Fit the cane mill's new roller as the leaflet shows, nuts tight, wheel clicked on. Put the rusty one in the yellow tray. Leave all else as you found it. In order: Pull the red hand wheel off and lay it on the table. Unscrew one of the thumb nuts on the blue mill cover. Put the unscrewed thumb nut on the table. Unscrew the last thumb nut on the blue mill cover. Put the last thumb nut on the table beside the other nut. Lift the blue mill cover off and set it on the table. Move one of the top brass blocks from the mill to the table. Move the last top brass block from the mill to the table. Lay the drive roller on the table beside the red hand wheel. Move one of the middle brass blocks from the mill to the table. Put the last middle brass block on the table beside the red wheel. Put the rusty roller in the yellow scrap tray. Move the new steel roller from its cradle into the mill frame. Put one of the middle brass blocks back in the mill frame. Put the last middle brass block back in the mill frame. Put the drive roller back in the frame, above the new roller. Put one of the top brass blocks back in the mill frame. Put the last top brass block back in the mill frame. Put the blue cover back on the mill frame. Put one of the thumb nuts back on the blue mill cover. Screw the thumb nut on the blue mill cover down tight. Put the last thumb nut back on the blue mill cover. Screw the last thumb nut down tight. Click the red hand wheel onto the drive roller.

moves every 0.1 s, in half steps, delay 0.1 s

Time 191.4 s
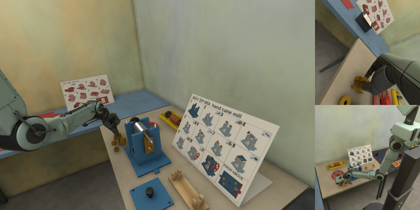C523 R422629467533594507478500598003t520540649i521572650m508552590r487549580e396556353

Ri500496500
Rt500505499i500497499m500500499
Rt501511497i501493497m500500497r500500497
Rt502516495i502488495m500499496r500500496
R500496500m500500496
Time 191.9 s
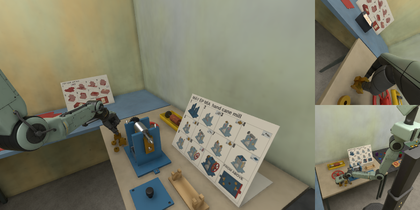C523 R422629468533594507478500598002t519541649i521570650m508553588r487549578e396556353

R500476500m500500496r500500497
R500448500501498499500t501513496i502488496m500500496r500500497
R501420499500494500500m500500496r500500497
R504402496500494500500m500500496r500501497
